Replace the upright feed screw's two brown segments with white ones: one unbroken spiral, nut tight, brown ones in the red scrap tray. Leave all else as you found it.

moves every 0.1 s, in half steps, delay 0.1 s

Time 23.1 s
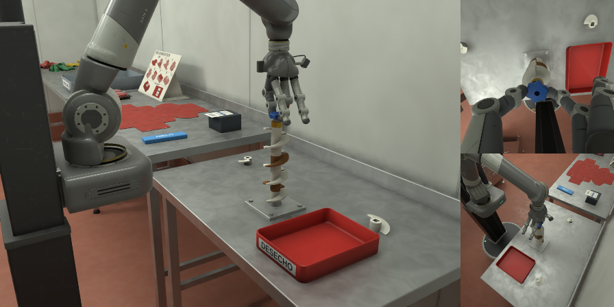C519 R529575553500600500546500411035t500469676i530610669m500527678r470613666e460468493

R498498498500402500500i500494504r500492505e511502482
R498498498500402500500i500496503r500493504
R498498498500400500500r500493504
R498498498500400500500
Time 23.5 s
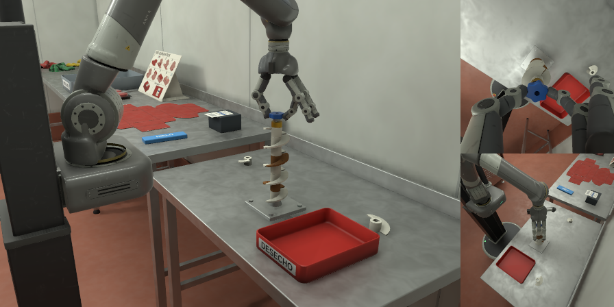C519 R529575553500600500595500469035t500470676i530606672m500528678r470604672e462469490

R500498498500400500500i500502499r500495502
R500498498500402500500
R500498498500402502500r500496501e518508481
R500498498500400500500r500496502
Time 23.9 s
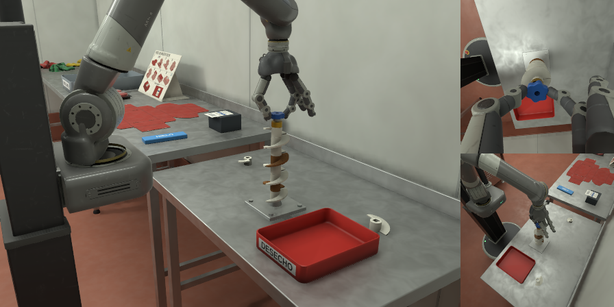C519 R529575553500600500590500544035t500470676i530606671m500528678r470598675e464470487

R500498498500400500500
R500498498500400500500
R500498498500402500500e518510479
R500498498500402500500
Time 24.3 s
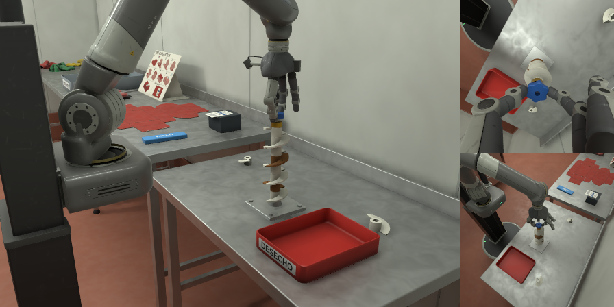C519 R529575553500600500533500594035t500470676i530606671m500528678r470595676e467471483

R500498498498400500500
R500498498498400500500
R500498498500402500500
R500498498500402500500e522514478
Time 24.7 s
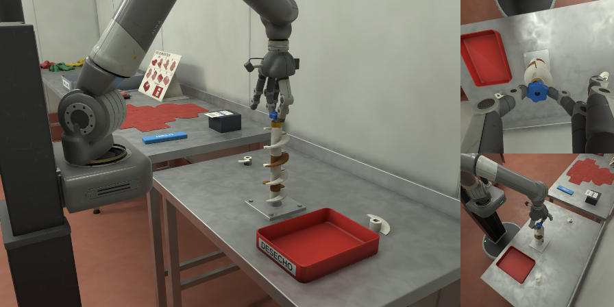C519 R529575553500600500458500591035t500470676i530606671m500528678r470595677e471473479

R500498500498400500500
R500498500498400500500
R500498500500400500500
R500498498500408500500
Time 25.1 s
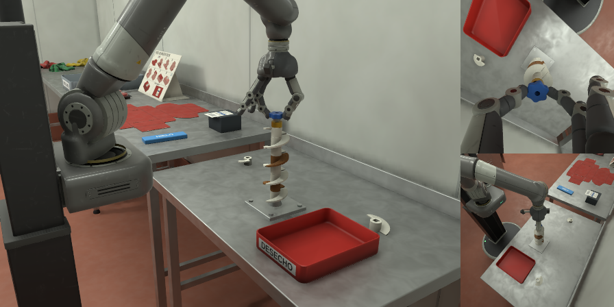C519 R529575553500600500406500535035t500470676i530606671m500528678r470595677e476476475

R500498498500444500500
hold
hold
hold
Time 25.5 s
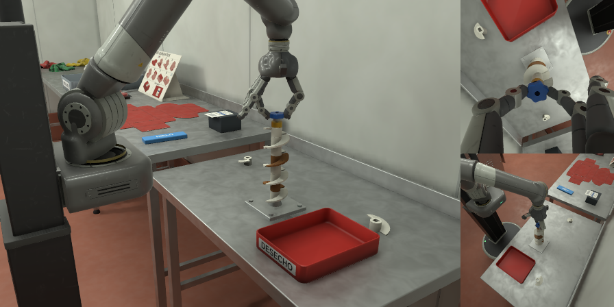C519 R529575553500600500400500500035t500470676i530606671m500528678r470595677e478478473

R500498500500504500500t500514496i500501499m500478493
R500498500500510500500t500499500i500501500m500499500
R500498500500518500500t500498500m500501500
R498500500500526500500t500497500i500501499m500502500e498498502
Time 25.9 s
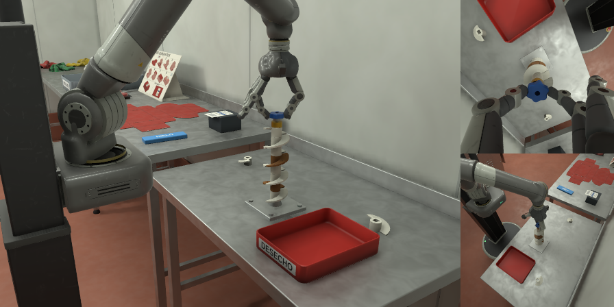C519 R529575553500600500400499506038t500469676i530605672m500530678r470595677e478478473

R500500500500542498500t500497500m500503500
R500500498500560500500t500493500i500505497m500507500r500509496
R498500500500578500500i500512492m500507500r500517491
R500500500498592500500i500512491r500521487
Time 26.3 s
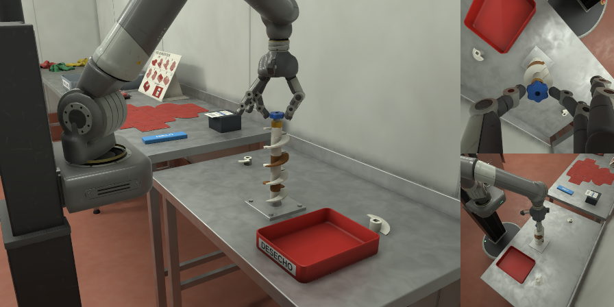C519 R529575553500600500410500543048t500464676i530609670m500535679r470599675e476477474

R500498500500598500500t500498500i500511491m500501500r500519487e485490517
R500500500500600500500i500509492r500513490
R500500498500600500500i500509492r500509493
R500498502500600500500i500509492r500504496
